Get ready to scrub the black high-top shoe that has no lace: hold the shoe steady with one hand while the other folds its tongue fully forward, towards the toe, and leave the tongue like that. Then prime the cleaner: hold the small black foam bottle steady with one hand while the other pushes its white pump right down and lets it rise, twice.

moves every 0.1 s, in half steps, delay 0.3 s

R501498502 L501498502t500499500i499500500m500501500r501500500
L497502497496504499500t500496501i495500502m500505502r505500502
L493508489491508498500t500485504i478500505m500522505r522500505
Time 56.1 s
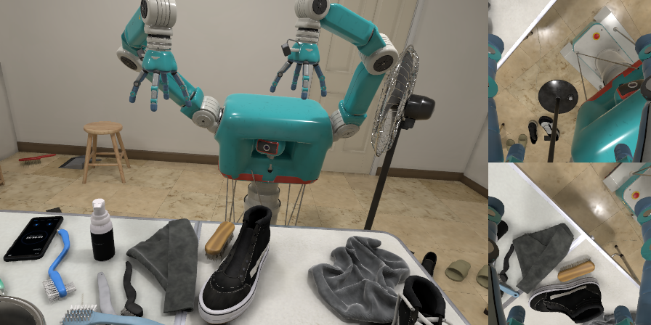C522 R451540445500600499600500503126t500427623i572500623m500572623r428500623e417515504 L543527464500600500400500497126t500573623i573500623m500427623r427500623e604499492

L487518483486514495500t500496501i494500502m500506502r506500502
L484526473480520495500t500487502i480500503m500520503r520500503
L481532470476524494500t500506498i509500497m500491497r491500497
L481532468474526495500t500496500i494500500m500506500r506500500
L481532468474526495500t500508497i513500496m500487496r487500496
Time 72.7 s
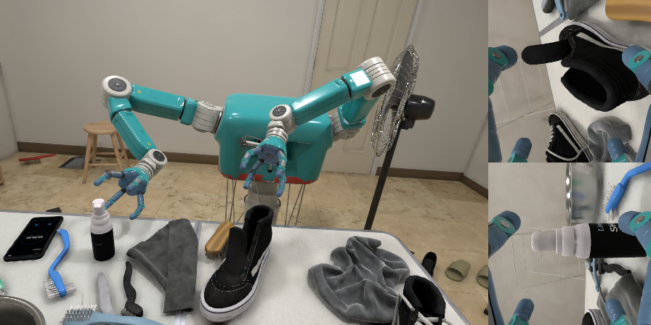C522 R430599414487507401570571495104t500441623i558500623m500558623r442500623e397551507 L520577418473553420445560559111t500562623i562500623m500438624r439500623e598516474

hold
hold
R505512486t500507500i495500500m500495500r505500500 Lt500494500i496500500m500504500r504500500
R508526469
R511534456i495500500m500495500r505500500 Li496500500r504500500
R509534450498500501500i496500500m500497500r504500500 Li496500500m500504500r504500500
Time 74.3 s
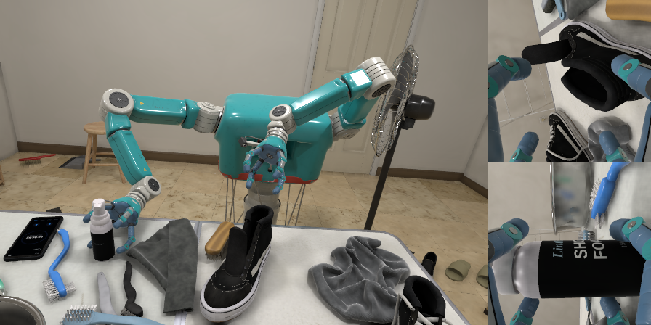C522 R431612395487505401570571494089t500449623i551500623m500551623r449500623e404557487 L520577418473553420445560559088t500552623i548500623m500450623r453500623e598516473

Li495500500m500505500r505500500
Lt500496500i495500500m500505500r505500500
Lt500496500i495500500m500505500r505500500
Lt500495500i495500500m500505500r505500500
Lt500495500i495500500m500505500r505500500
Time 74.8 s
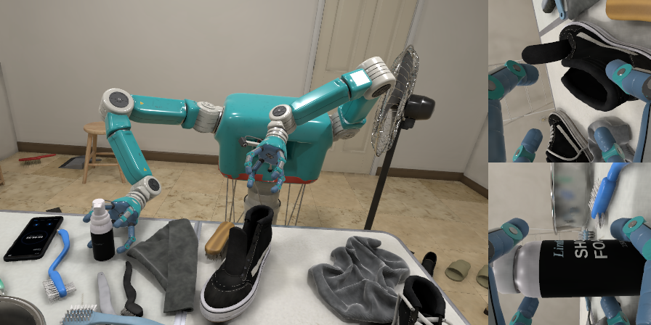C522 R431612395487505401570571494089t500449623i551500623m500551623r449500623e404557487 L520577418473553420445560559077t500546623i541500623m500456623r459500623e598516473

Lt500495500i495500500m500505500r505500500
Lt500495500i495500500m500505500r505500500
Lt500495500i495500500m500506500r505500500
Lt500494500i495500500m500506500r505500500
Lt500494500i495500500m500506500r505500500
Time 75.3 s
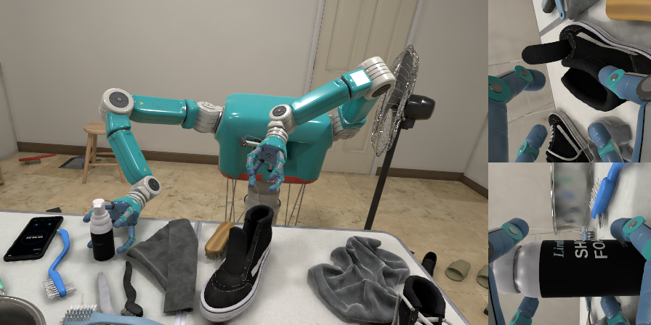C522 R431612395487505401570571494089t500449623i551500623m500551623r449500623e404557487 L520577418473553420445560559063t500539623i534500623m500463623r466500623e598516473

Lt500494500i495500500m500506500r505500500
Lt500494500i495500500m500506500r505500500
Lt500494500i495500500m500506500r505500500
Lt500494500i495500500m500506500r505500500
Lt500494500i495500500m500506500r505500500
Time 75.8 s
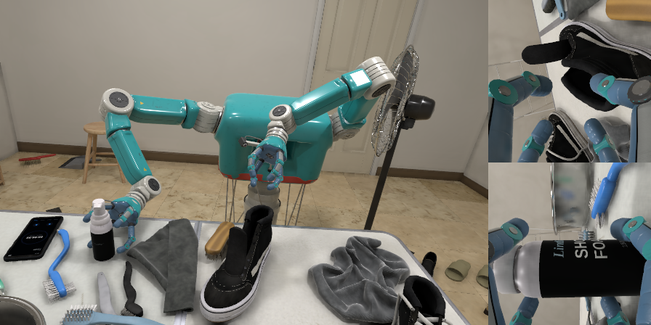C522 R431612395487505401570571494089t500449623i551500623m500551623r449500623e404557487 L520577418473553420445560559045t500530623i527500623m500471624r473500623e598516473

Lt500494500i494500500m500506500r505500500
Lt500494500i494500500m500506500r506500500
Lt500494500i494500500m500506500r506500500
Rt500507500i492500500m500492500r508500500 Lt500494500i494500500m500506500r506500500
Rt500512500i488500500m500488500r512500500 Lt500494500i494500500m500506500r506500500
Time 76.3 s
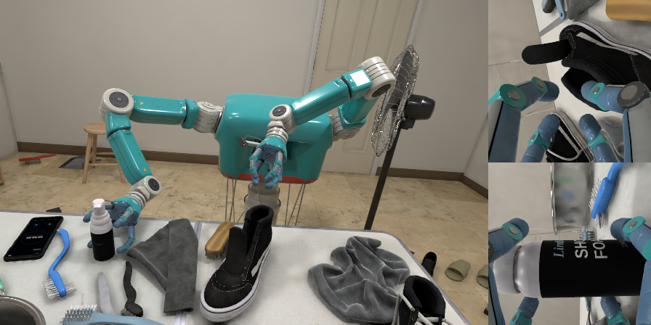C522 R431612395487505401570571494089t500449623i551500623m500551623r449500623e404557487 L520577418473553420445560559028t500521623i519500624m500480624r480500623e598516473

Ri488500500m500488500r512500500 Lt500494500i494500500m500506500r506500500
Rt500508500i488500500m500488500r512500500 Lt500494499i494500499m500507499r506500499
Rt500499500i488500500m500488500r512500500 Lt500494499i494500499m500507499r506500499
Rt500510498i486500497m500486497r514500497 Lt500495500i494500500m500506500r506500500
Rt500524493i470500489m500471489r529500489 Lt500496500i495500500m500505500r505500500
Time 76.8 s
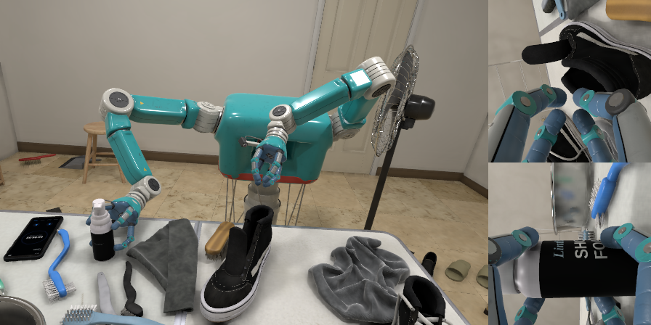C522 R431612395487505401570571494068t500459624i541500623m500540623r459500623e404557487 L520577418473553420445560559012t500512624i512500624m500487624r488500624e598516473

Rt500535486i457500477m500459478r540500479 Lt500495500i494500500m500506500r506500500
Rt500531487 Lt500498499i496500498m500505498r504500498
Rt500526488i462500480m500464481 Lt500494497i491500495m500509495r509500495
Rm500468483r532500483 Li491500495m500510495r509500495
Rt500518492i471500485m500473487r526500487 Lt500494497i491500496
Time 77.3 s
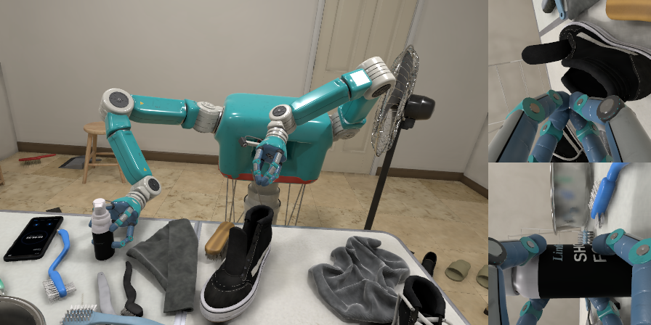C522 R431612395487505401570571494047t500469621i530500621m500529621r471500621e404557487 L520577418473553420445560559002t500508624i507500625m500492625r492500625e598516473

Rt500515494i475499487m500478490r520499490 Lm500509496
R500486500t500511496i479499490m501482493r516499493 L501490502501496502500
R501466502t500510497i481499492m501485494r514499495 L503478505503490505500
R503442503t500509497i482499492m501486494r513499495 L506462509508482508500e497480519
R508422506500498500500t500509497i483499493m501486495r512499495 L511446511513474511500m500508495
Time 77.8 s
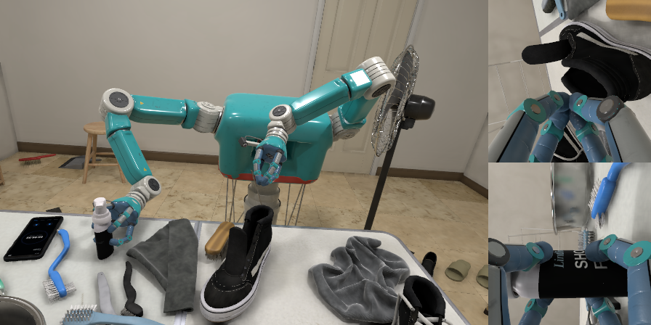C522 R431611395487505401570571494039t500472620i526500621m500525620r476500619e404556487 L520577418473553420444559558001t500507624i507500625m500493625r493500624e598515474

R525422514500492500500t500508497i484499493m501487495r511499495 L511438511516470512500r508500496
R551440528500482500500i485499494m501488496r511499496 L513436511516468514500i492500495
R574462536499472498500t500507497i485499494m501488495r511499496e494484524 L514440513516468514500m500508496
R586482541500468500500i485498494m501488495r511498496 L512442513516468512500t500495497
R591492546500468500500t500508497i484498494m501487495r511498496 L513446511516468512500
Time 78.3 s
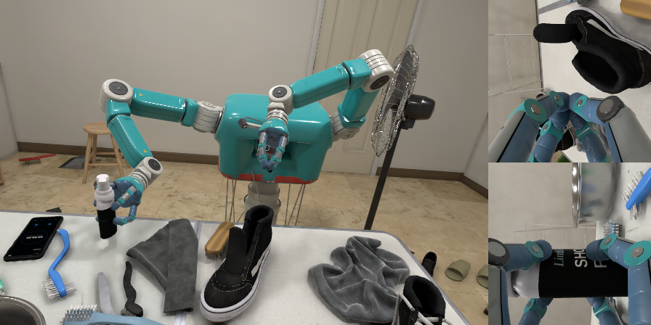C522 R437595398493505400571571499041t500471621i527500621m500526620r475500620e401550496 L523564421486561422426546549001t500507624i507500624m500493624r493500624e598510479

R591496546500468500500t500510497i482498493m502485495r513498495 L511454511516468514500i493500496
R593496545498466501500t500511496i481498492m502484494r514498494 L513460511514468515500
R595494545498466501500i481498492m502484494r514498495 L513468511514468515500r507500496
R595494545500466500500t500510497i482498492m502485494r514498495e509494481 L513476511516468512500m500507496
R593496543500466500500t500509497i482498492m502486494r513498495 L513482511516468512500
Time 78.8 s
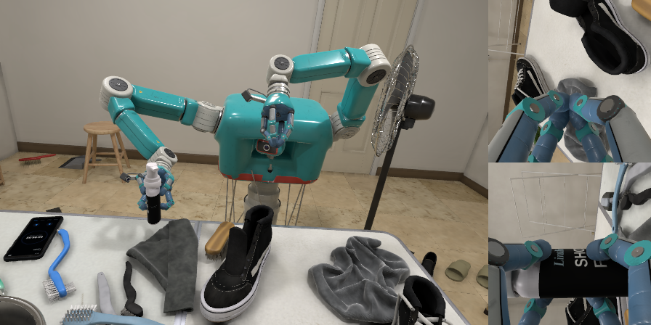C522 R462592410524505403568571520042t500471621i528500621m500526621r475500620e400549498 L527551424500571430409529530001t500507623i507500624m500493624r493500624e596507482

R593494543500466500500i483498493m502486495r512498495 L514488513516468514500
R593496545500468500500t500508497i484498493m502487495r512498496 L514494513516468514500
R595494545500468500500i484498493m502487495r511497496 L513496511516468514500t500496497
R593496545500466500500i484497493m502488495r511497496e528498457 L513496511514468515500
R593494543500466500500i484497494m502488496r511497496 L513496511514468513500
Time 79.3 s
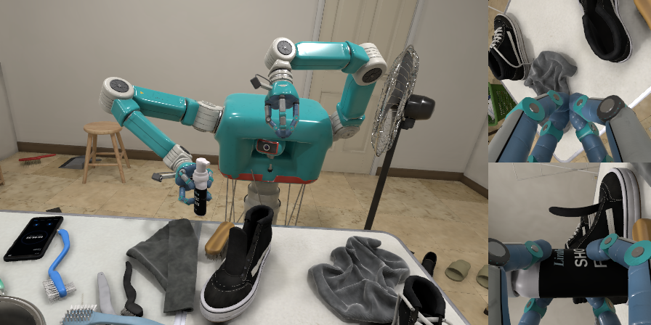C522 R488592422552505415558571540042t500471621i528500621m500526620r475500620e404549491 L531548427509582443401514504001t500507623i507500624m500493624r493500624e594507483

R593494543498466501500i484497493m503488495r511497496 L515496510516468512500e496500501
R593494543500468500500i484497493m503488495r511497496 L513498511516468514500
R594494543500468500500i484497493m503488495r511497496 L513496511516468514500t500496498
R595496545500466500500i484497493m503487495r511497496e554504446 L515496510516468514500i494500496
R593496543500466500500i483497493m503487496r511497496e556498447 L515496510516470514500
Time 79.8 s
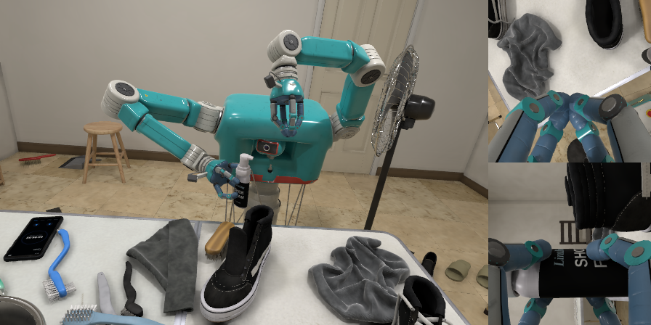C522 R511591434574505433545571555042t500471621i528500621m500526620r474500621e410549481 L534548429512590458403503478001t500507623i507500624m500493624r493500624e593508482

R585494539500470500500t500509497i483497493m503487496r512497496 L516496512516468514500r506500497
R567494534498476501500i483497493m503487495r512497496 L516496512514468513500i494500497m500506496
R541498522500486500500i483497493m503487495r511497496 L513500511516468512500
R517496510500494500500t500508497i484497493m503487495r511497496 L513498511516468514500
Ri484497493m503488495r511497496 L516496512516468514500
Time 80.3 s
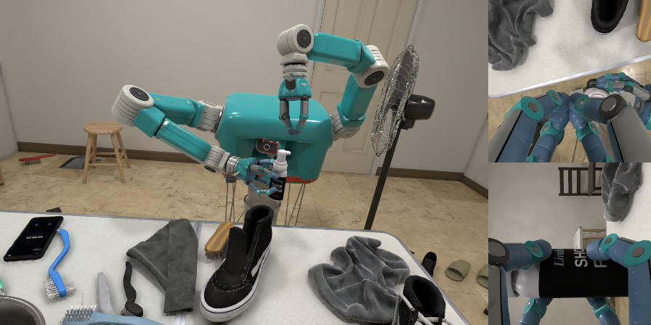C522 R536591445590505457527570566042t500471621i528500621m500526621r474500621e425550467 L538548433509597476414496450001t500507623i507500623m500493624r493500624e595508481

Ri484497493m503488496r511497496 L516496512516470514500
Ri484497493m503488496r511497496 L513496511514472513500
Ri483497493m503488496r511497496 L510498508511478509500
R501496502i483497493m503488495r511497496 L506498507508486506500
Ri483497493m503488495r511496496
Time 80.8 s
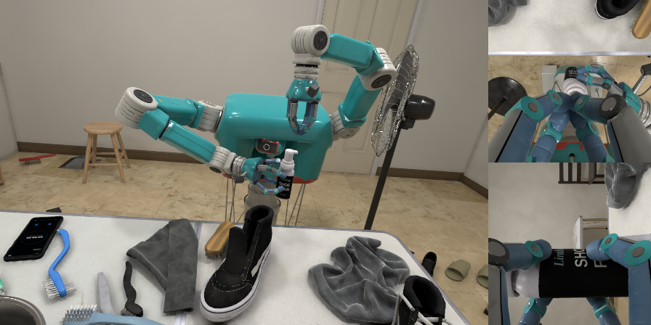C522 R540591447592505461524571567042t500471621i528500621m500526621r474500621e428550464 L542548436500600494435496424002t500508623i507500623m500493623r493500624e601510478

Ri483497493m503488496r511496496 L501496504500498500500
Ri483497493m503488496r511496496
Rt500509497i483496493m503488496r511496496 L499496502500500500500
Ri483496493m503488496r511496496 Lm500506497
Ri483496493m504488496r511496496
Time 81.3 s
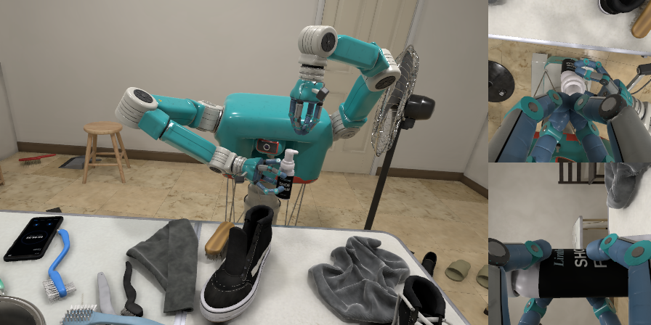C522 R540591447592505461524571567042t500471621i528500621m500527621r474500621e428550464 L543548437498600497440497420002t500508623i507500623m500493623r493500624e602510478

Ri483496493m504488496r511496496
Ri483496493m504488496r510496496 L499500504r505500497
Ri483496493m504488496r510496496 L495512514
Ri483496493m504488496r510496496 L490524525
Ri483496493m504488496r510496496 L487534535
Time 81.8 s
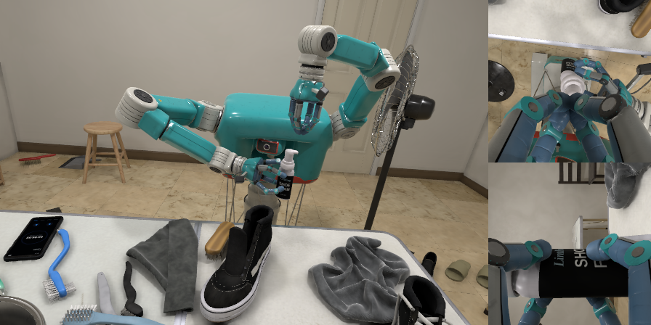C522 R540591447592505461524571567042t500471621i528500621m500527621r474500621e428550464 L543548437498600497440497420002t500508623i507500623m500493624r493500624e602510478

Ri483496493m504488496r510496496 L486542539t500497498
Ri483496493m504489496r510496497 L487544537
Ri483496493m504489496r510496497 L491540527r505500497e505500503
Ri483496492m504489496r510496496 L494534516
Ri483496492m504489496r510496496 L498530507
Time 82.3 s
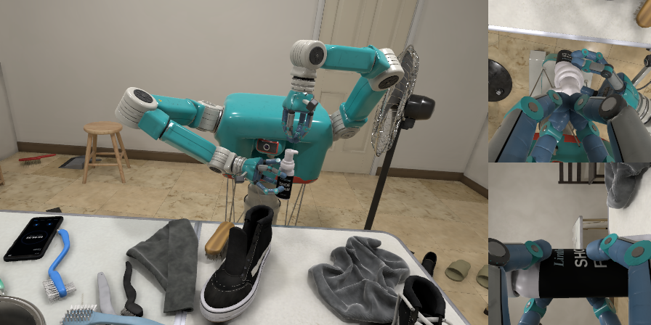C522 R540591447592505461524571567042t500471621i528500621m500527621r474500621e428550464 L540557444498600497440497420002t500508623i507500623m500493623r493500624e605510478

Ri483496492m504489496r510496496 L501526502
Ri483496493m504488496r510496497 L501528502m500505497
Ri482496493m504488496r510496497 L501530502i495500497
Ri482496493m504488496r510496497 L501532502
Ri483496492m504488495r509496496 L500532500
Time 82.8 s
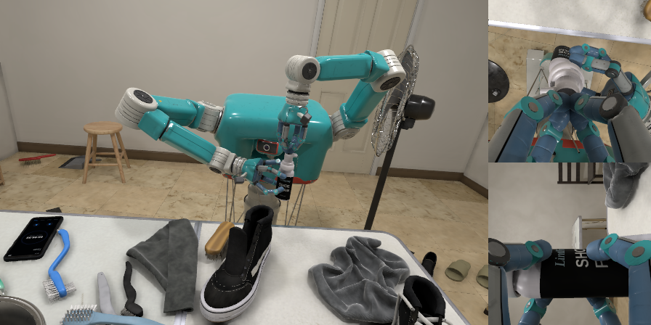C522 R540592447592506461524570567042t500472621i528500621m500527621r474500621e428551464 L539566447498600497440496420001t500508623i507500623m500493623r493500623e606511478

Rt500506498i486500495m500486495r512500495 L502534499
L502532501
Rt500505498i488500495m500488495r510500496 Lm500504498r504500498
Rm500489496r509500497 Lt500487492i482500489m500518489r518500489
Rt500504499i488500496m500490496r508500497 Lt500477483i469500474m500531474r531500474
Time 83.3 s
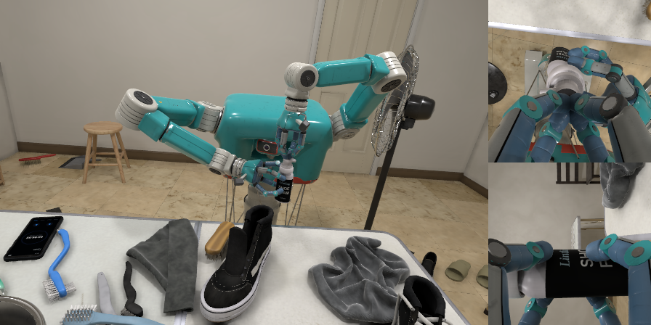C522 R540593447592506461523570567040t500473621i527500621m500526621r476500620e428551463 L538570447497600497440496420001t500508622i506500622m500493622r493500622e606512477

Lt500472477i463500463m500538463r537500463
Rt500506498m500489496 Li463500464m500537464r537500464
Rt500510496i482500493m500485494r513500495 Lt500473478
Rt500513495i478500491m500480492r518500493 Lt500499502i499500502m500501502r501500502
Rt500516493i474500488m500476489r522500490
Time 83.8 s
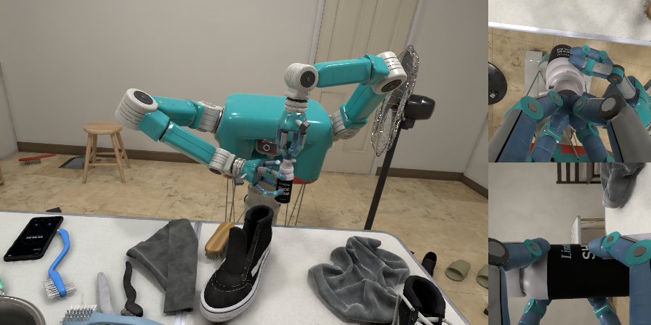C522 R540593447592506461524570567045t500469622i530500622m500528621r474500620e428551464 L538570447497600497440496420000t500505621i505500621m500494621r495500621e607512477

Rt500519492i470500485m500472486r526500488 Lt500498501m500502501
Rt500521491i468500484m500470484r528500486 Lt500491495i488500493m500512493r512500493
Rt500522490i467500483r529500485 Lt500479485i472500478m500528479r528500478
Ri466500483m500469483 Lt500471475i462500462m500538463r538500462
Rt500523490i465500482m500468483r530500485 Lt500471475i462500461m500538462r538500461
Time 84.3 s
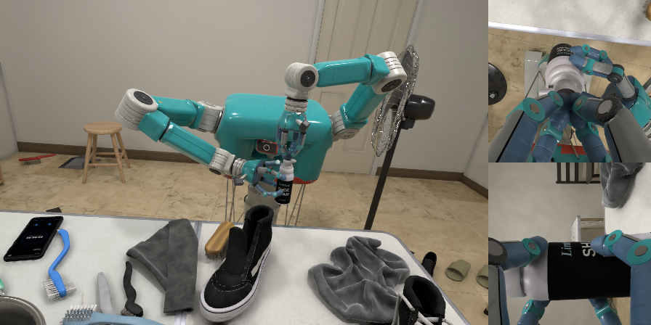C522 R540593447592506461523570567049t500468622i532500622m500530622r472500621e428551464 L538570447497600496440495420000t500507624i506500623m500493623r494500624e607511477

Rt500524489i464500481m500467481r531500483 Li463500462
Rm500466481 Lr537500462
Rr532500483
hold
hold
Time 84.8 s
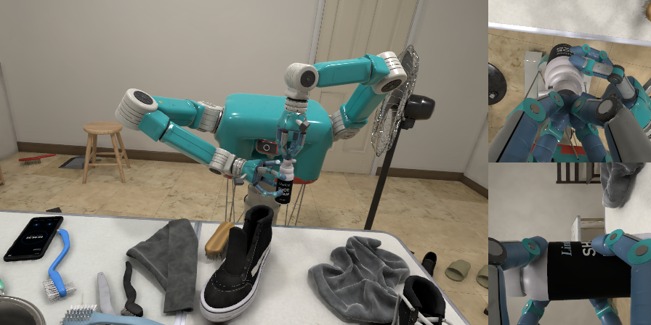C522 R540593447592506461523570567050t500468622i533500622m500530622r472500620e428551464 L538570447497600496440495420000t500505623i505500622m500495622r495500622e607511477

L502510501
Ri461500479 L503492503m500537463
Rt500527489 L503480503
Ri460500479 L503472503
L502472501
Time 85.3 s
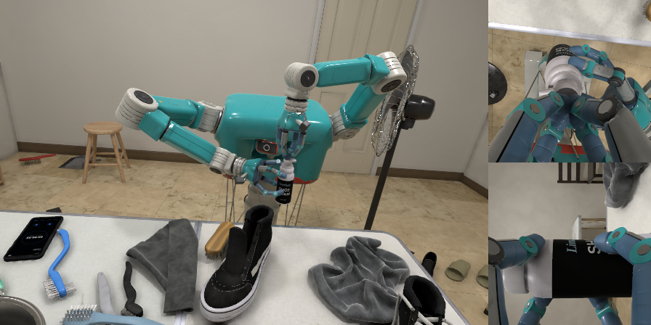C522 R540591447592505462523571566052t500465622i535500622m500530622r474500620e429551464 L538569446497600497440496420000t500505623i505500622m500495622r495500622e606512477

L502474501
L501480502
L501486502
L501494502
L499502502
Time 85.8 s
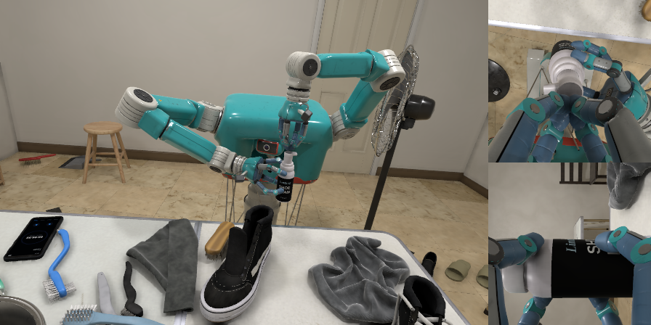C522 R540590447592505461524571566054t500464622i536500622m500531622r473500620e428550464 L539562446498600497440497420000t500505623i505500622m500495622r495500622e606510478

L499510502
L501518502
L501524502t500477482i468500472m500532472r532500472e502502499
L501524502t500482487i475500481m500525481r525500481
L499524502t500489492i484500489m500516489r516500489
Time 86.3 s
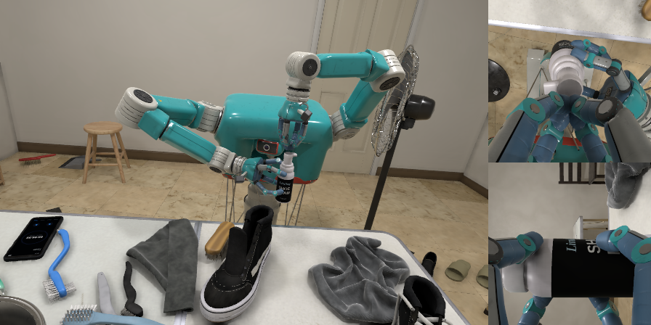C522 R540591447592505461524571567056t500463622i537500623m500532622r473500621e428550464 L539564447498600497440497420000t500505623i505500622m500495622r495500622e606511477

L501530502t500496497i494500496m500506496r507500496
L501532502t500497498i497500498m500503498r504500498
L501530502t500497498r504500498
L501524502t500491495i489500494m500511494r511500494
Lt500480487i474500481m500526481r526500480
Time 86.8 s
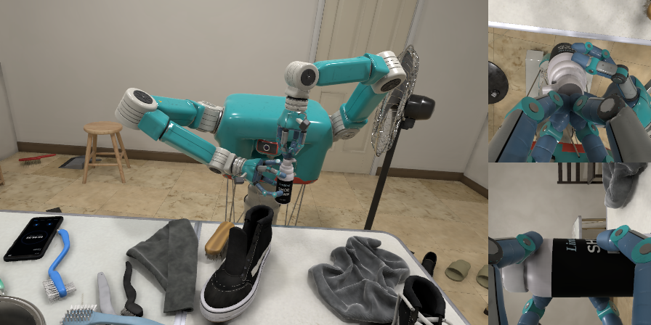C522 R540592447592506461524570567057t500462622i538500623m500532622r472500621e428551464 L539570447498600497440496420001t500507623i506500622m500493622r494500623e606511477

Lt500471477i464500465m500536466r536500464
Lt500472476i463500463m500537464r537500462
Lt500472476i464500464r537500463
hold
L503522503
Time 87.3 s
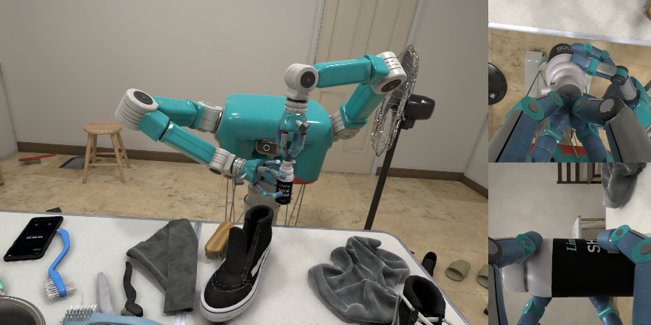C522 R540592447592506461524570567057t500462622i538500623m500532622r472500621e428551464 L538570446497600497440496420000t500505622i505500621m500494621r495500622e606512477

Lt500472477i463500464r537500464
hold
hold
hold
hold
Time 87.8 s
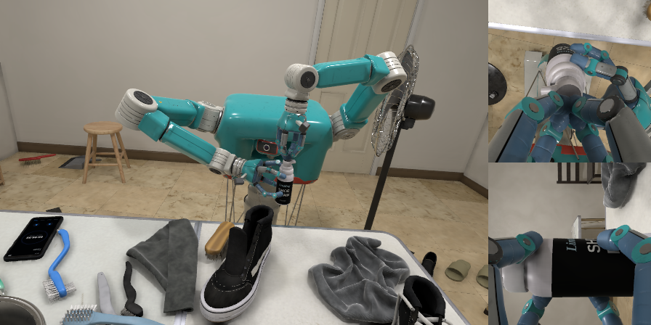C522 R540592447592506461524570567057t500462622i539500623m500532622r471500621e428551464 L538570447497600497440495420000t500505622i504500622m500494621r495500622e606512477

hold
hold
hold
hold
hold
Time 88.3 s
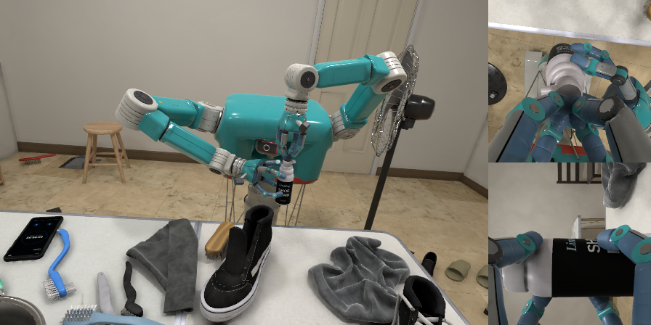C522 R540592447592506461524570567057t500462622i539500623m500532622r471500621e428551464 L538570447497600497440496420000t500505622i504500622m500494622r495500622e607512477

hold
hold
hold
L502506501
L502492501
